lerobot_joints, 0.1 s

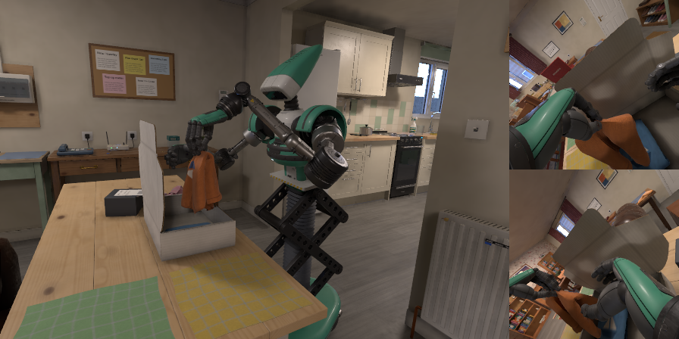R joints 46 32 -44 111 52 -27 86, 540 70 1043, 0 100 -9, 100 0 -1, 57, tips 15 11 125, 21 83 125, 4 83 125, -12 83 122, -27 85 110. L joints 67 51 -32 119 47 -94 42, 544 215 1081, 21 0 -98, -98 0 -21, 0, tips 15 -37 125, 22 -49 125, 8 -50 126, -12 -47 122, -27 -49 109. Torso joints 219. Base. Camera 780 1028 1205, -46 -86 -21, -88 47 3
{"right_j1.pos": 45.9, "right_j2.pos": 31.7, "right_j3.pos": -43.5, "right_j4.pos": 110.6, "right_j5.pos": 52.1, "right_j6.pos": -26.8, "right_j7.pos": 86.1, "right_grip.pos": 59, "right_thumb_x.pos": 14.9, "right_thumb_y.pos": 11.0, "right_thumb_z.pos": 124.8, "right_index_x.pos": 21.1, "right_index_y.pos": 82.6, "right_index_z.pos": 125.3, "right_middle_x.pos": 4.3, "right_middle_y.pos": 83.0, "right_middle_z.pos": 125.4, "right_ring_x.pos": -12.2, "right_ring_y.pos": 82.9, "right_ring_z.pos": 121.9, "right_little_x.pos": -27.4, "right_little_y.pos": 85.1, "right_little_z.pos": 109.6, "left_j1.pos": 67.4, "left_j2.pos": 50.5, "left_j3.pos": -32.2, "left_j4.pos": 119.4, "left_j5.pos": 47.2, "left_j6.pos": -94.3, "left_j7.pos": 42.4, "left_grip.pos": 0, "left_thumb_x.pos": 14.8, "left_thumb_y.pos": -37.2, "left_thumb_z.pos": 124.5, "left_index_x.pos": 21.9, "left_index_y.pos": -49.3, "left_index_z.pos": 125.4, "left_middle_x.pos": 8.4, "left_middle_y.pos": -50.4, "left_middle_z.pos": 126.5, "left_ring_x.pos": -12.2, "left_ring_y.pos": -47.3, "left_ring_z.pos": 122.2, "left_little_x.pos": -27.2, "left_little_y.pos": -49.2, "left_little_z.pos": 108.7, "t1.pos": 219.1, "forward.pos": 0.0, "left.pos": 0.0, "turn_left.pos": 0.0}

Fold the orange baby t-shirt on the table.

{"right_j1.pos": 45.8, "right_j2.pos": 31.8, "right_j3.pos": -43.5, "right_j4.pos": 110.7, "right_j5.pos": 52.1, "right_j6.pos": -26.9, "right_j7.pos": 86.2, "right_grip.pos": 59, "right_thumb_x.pos": 14.9, "right_thumb_y.pos": 11.0, "right_thumb_z.pos": 124.8, "right_index_x.pos": 21.1, "right_index_y.pos": 82.8, "right_index_z.pos": 125.3, "right_middle_x.pos": 4.4, "right_middle_y.pos": 82.8, "right_middle_z.pos": 125.4, "right_ring_x.pos": -12.2, "right_ring_y.pos": 82.3, "right_ring_z.pos": 121.9, "right_little_x.pos": -27.2, "right_little_y.pos": 85.0, "right_little_z.pos": 109.6, "left_j1.pos": 67.3, "left_j2.pos": 50.5, "left_j3.pos": -32.2, "left_j4.pos": 119.4, "left_j5.pos": 47.2, "left_j6.pos": -94.3, "left_j7.pos": 42.4, "left_grip.pos": 0, "left_thumb_x.pos": 20.6, "left_thumb_y.pos": -75.6, "left_thumb_z.pos": 103.8, "left_index_x.pos": 18.5, "left_index_y.pos": -28.2, "left_index_z.pos": 115.3, "left_middle_x.pos": 4.7, "left_middle_y.pos": -38.5, "left_middle_z.pos": 119.9, "left_ring_x.pos": -12.2, "left_ring_y.pos": -47.7, "left_ring_z.pos": 122.0, "left_little_x.pos": -27.1, "left_little_y.pos": -49.6, "left_little_z.pos": 109.2, "t1.pos": 219.1, "forward.pos": 0.1, "left.pos": -0.2, "turn_left.pos": 0.0}
